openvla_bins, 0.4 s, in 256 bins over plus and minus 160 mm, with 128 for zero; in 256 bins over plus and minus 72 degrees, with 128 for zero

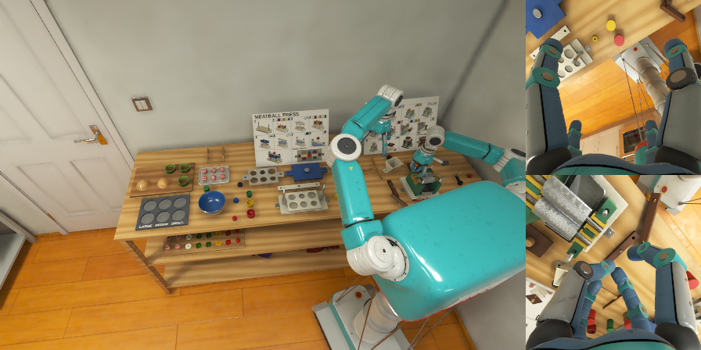R 734 -23 1347, 3 66 75, -100 6 -1, 0, tips 0 -7 123, 29 0 123, 0 5 123, -29 0 123. L 445 -133 1135, 3 65 76, 94 -27 19, 126, tips 0 73 123, 73 0 123, 0 -73 123, -73 0 123. Base. Camera 1211, -4 -65 -76

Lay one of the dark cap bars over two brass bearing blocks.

157 128 142 128 125 125 0 128 128 128 123 128 128 128 128 128 132 128 128 128 128 128 128 128 128 255 128 128 128 128 128 128 128 128 128 128 128 128 128 128 128
